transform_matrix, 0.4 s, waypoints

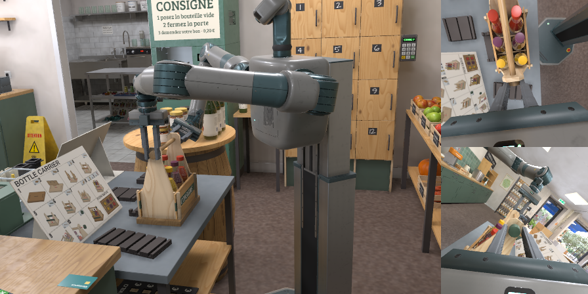R 341 -378 271, 59 81 0, 71 -51 49, 41. L 491 -171 272, -1 -1 -100, -81 59 0, 29. Base. Camera 816 1316 724, -35 -89 -28, -92 38 -5
right matrix: -0.396 0.707 0.586 0.341 0.284 -0.513 0.810 -0.378 0.874 0.487 0.003 0.271; gripper: 0.041
left matrix: -0.587 -0.810 -0.009 0.491 -0.810 0.587 -0.007 -0.171 0.011 0.004 -1.000 0.272; gripper: 0.029
base: 0.000 0.000 0.000

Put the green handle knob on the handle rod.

right matrix: -0.727 0.357 0.587 0.341 0.526 -0.260 0.810 -0.379 0.442 0.897 0.002 0.271
left matrix: -0.587 -0.810 -0.011 0.491 -0.810 0.587 -0.009 -0.171 0.013 0.003 -1.000 0.272; gripper: 0.000
